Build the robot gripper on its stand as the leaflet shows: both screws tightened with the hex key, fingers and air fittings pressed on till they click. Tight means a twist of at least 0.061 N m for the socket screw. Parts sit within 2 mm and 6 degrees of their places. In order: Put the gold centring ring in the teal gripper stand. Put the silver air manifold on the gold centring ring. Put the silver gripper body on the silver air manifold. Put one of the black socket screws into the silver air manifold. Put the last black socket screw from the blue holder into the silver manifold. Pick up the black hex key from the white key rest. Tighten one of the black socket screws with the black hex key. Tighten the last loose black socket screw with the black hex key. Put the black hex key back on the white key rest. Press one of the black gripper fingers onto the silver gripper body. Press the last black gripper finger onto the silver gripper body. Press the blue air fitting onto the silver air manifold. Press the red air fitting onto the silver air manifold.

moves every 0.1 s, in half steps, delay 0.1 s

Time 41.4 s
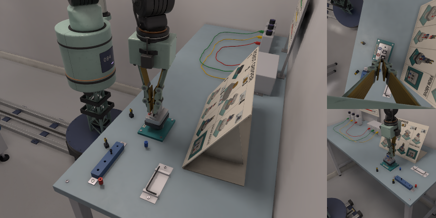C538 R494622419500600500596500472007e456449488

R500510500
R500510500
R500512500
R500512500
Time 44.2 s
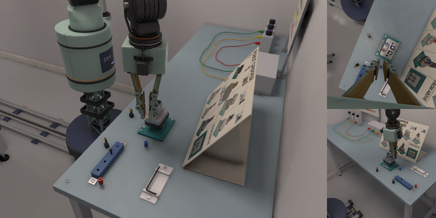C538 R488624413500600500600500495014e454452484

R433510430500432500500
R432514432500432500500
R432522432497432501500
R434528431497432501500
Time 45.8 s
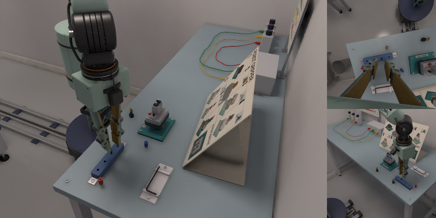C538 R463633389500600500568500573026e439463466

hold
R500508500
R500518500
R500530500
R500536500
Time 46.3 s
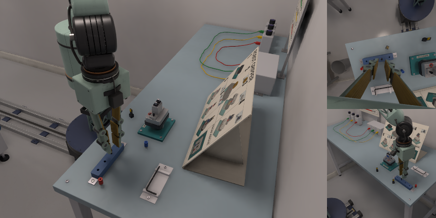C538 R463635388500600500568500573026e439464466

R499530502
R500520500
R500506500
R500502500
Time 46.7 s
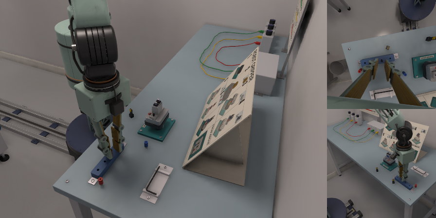C538 R463641389500600500568500573026e440468463

hold
R500500500500502500474
R500500500
R500500500500500500500
hold
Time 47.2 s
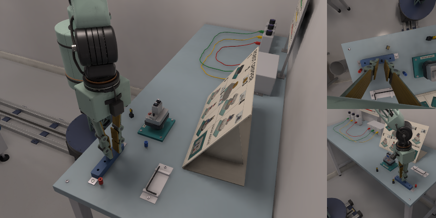C538 R463641388500600500569500573016e440468463

hold
hold
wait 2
R500486500
R500470500
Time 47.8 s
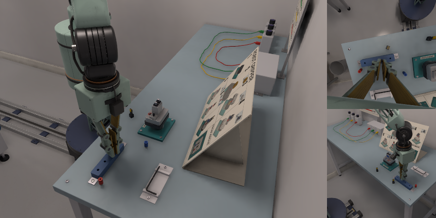C538 R463641389500600500569500573007e440468463

R502450504500496500500
R506442509500490500500
R518436528502474501500
R533434546502458501500
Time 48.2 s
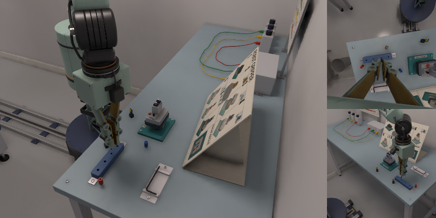C538 R464630390500600499565500576007e439462468

R546436559502442501500
R552440568502432501500
R554446573503426499500
R556450577504424500500
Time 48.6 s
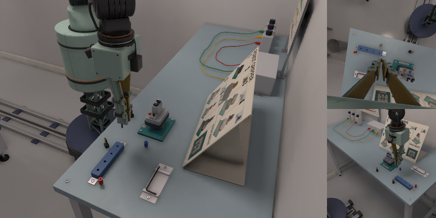C538 R474617402500600498526502597007e442451480

R559456579504420500500
R561464580504418500500
R560470582504414500500
R563478581503412499500
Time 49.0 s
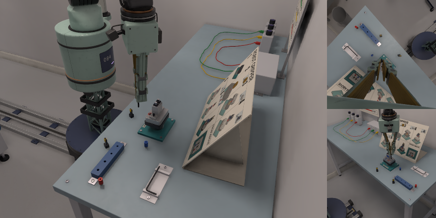C538 R486608419500600499467501595007e447442494

R561498580504412500500
R559518572504416500500
R546548554504430498500
R531568533504448498500
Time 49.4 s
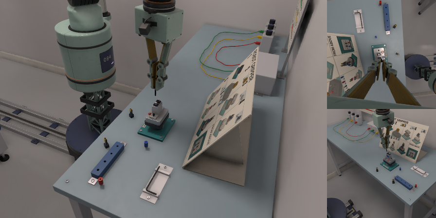C538 R499609434499600499418500558007e454438503

R515562514502472497500
R504540500502490497500
R499516497
R499508497
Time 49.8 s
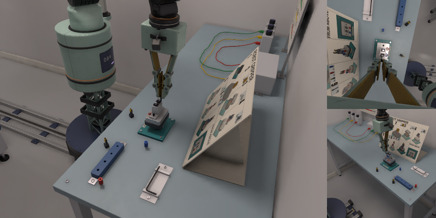C538 R502619437500600500409500542007e460443499

R500504500
hold
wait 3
R500502500
R498506499
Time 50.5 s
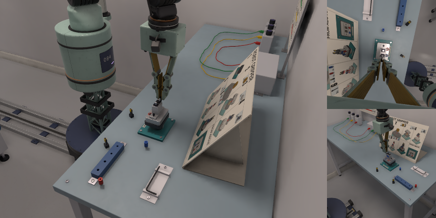C538 R502620437500600500409500542007e460444498

R499510497
R499512497
R499510497
R498510499
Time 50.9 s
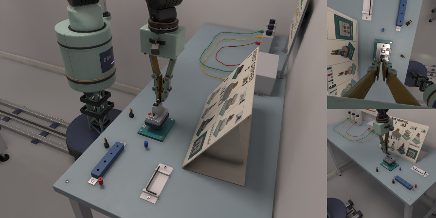C538 R501622436500600500409500542007e460445497

R500510500
R500512500
R500510500
R500510500
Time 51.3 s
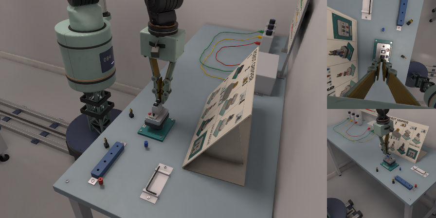C538 R501625436500600500409500542007e461446496

R500512500
R500512500
R500512500
R500510500
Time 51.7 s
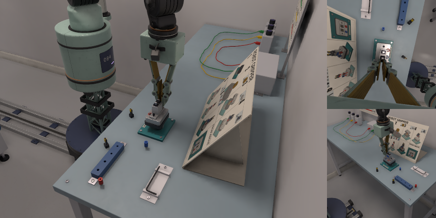C538 R501627436500600500409500542007e462447495

R500512500
R500510500
R500508500
hold
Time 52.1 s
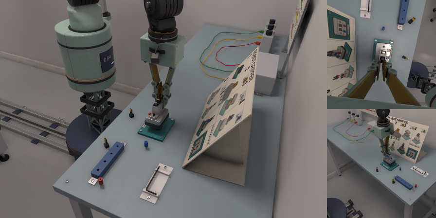C538 R501629436500600500409500542007e463449493

hold
R500500500
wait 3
R500500500500500500514
R500500500500500500507
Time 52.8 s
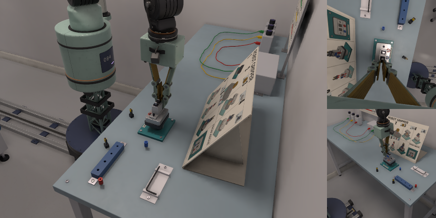C538 R501629436500600500409500542007e463449493

hold
hold
hold
hold
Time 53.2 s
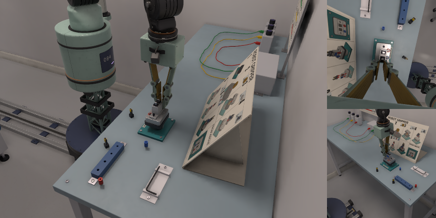C538 R501629436500600500409500542014e463449493

R500496500
R500482500
R500466500
R499448497
R498438487
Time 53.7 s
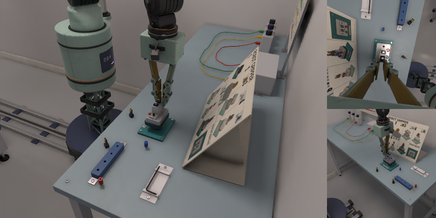C538 R501625436500600500409500542014e461447495

R496426465
R494432437
R492458410
R491490393501500503512
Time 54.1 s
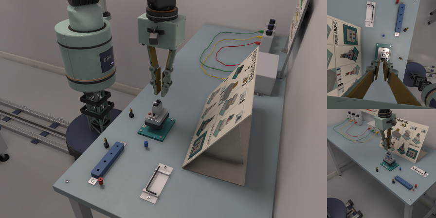C538 R500611429501600500409501542014e456442499

R490516386
R491532389497500501500
R490542390
R489550392
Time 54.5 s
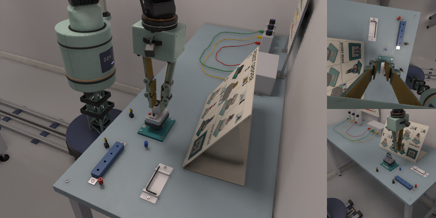C538 R498611407499600501409499542026e455451486

R491556396
R490560398
R491564400493498500500
R489566407
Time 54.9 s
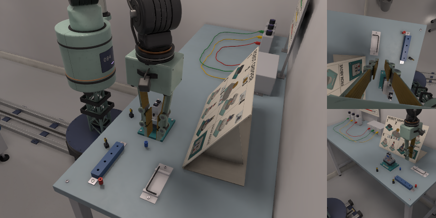C538 R496622385499600502409499542026e456467470

R492570413
R492564425
R495550450
R497530475
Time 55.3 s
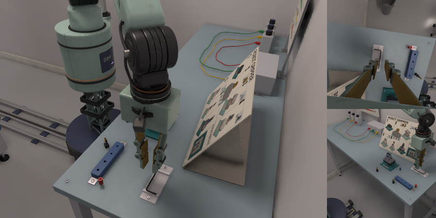C538 R493635368499600501409498541026e456484456

R499516490
R500510496
hold
R501500498
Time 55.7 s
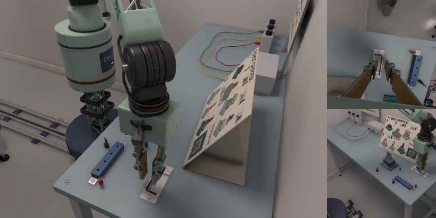C538 R493640364499600500409499541026e456487454

hold
hold
hold
R500512500
R500524500
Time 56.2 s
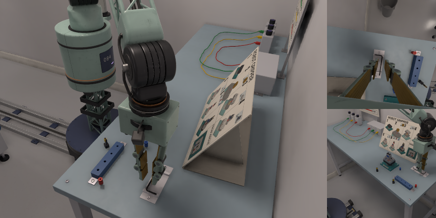C538 R493640364499600499409500541026e457487454

R499536497
R499534497
R500526500
R500516500
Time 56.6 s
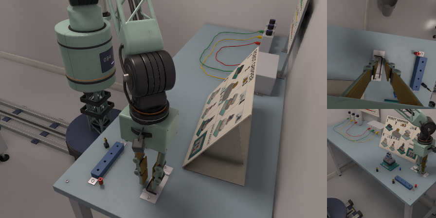C538 R493646364499600499409500541026e457491452

hold
hold
hold
R500500500500500500474
hold
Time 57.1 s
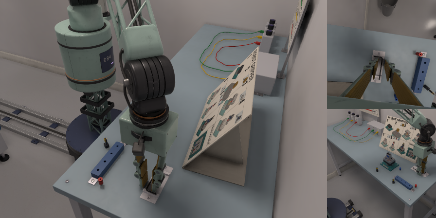C538 R493648364499600499409500541026e457492452

hold
hold
hold
hold
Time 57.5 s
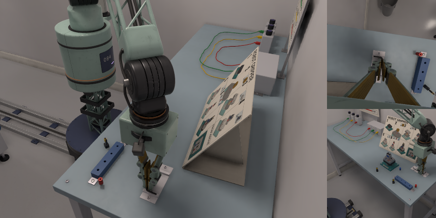C538 R493648364499600499409500541003e457492452

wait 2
R500486500
R499472502501504498500
R496460507503518495500
R490462513508536491500
